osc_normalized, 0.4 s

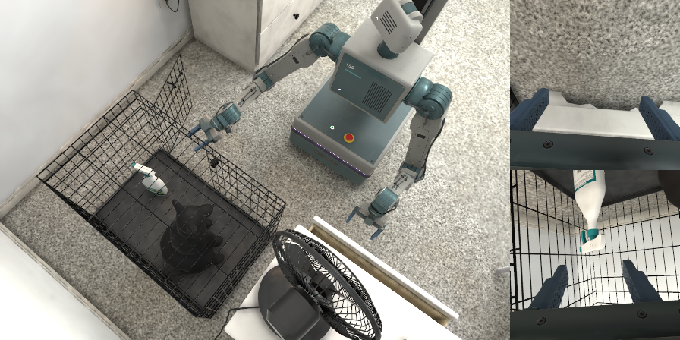R 656 -482 323, 82 -38 -43, 42 91 1, 66. L 509 306 224, 44 0 -90, 0 100 0, 110. Camera 1099 132 1742, -32 -21 -92, -60 80 3

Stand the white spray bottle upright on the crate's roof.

[0.000, 0.002, -0.008, 0.000, 0.000, 0.000, -0.20, 0.003, -0.002, -0.077, 0.000, 0.000, 0.000, -1.00]
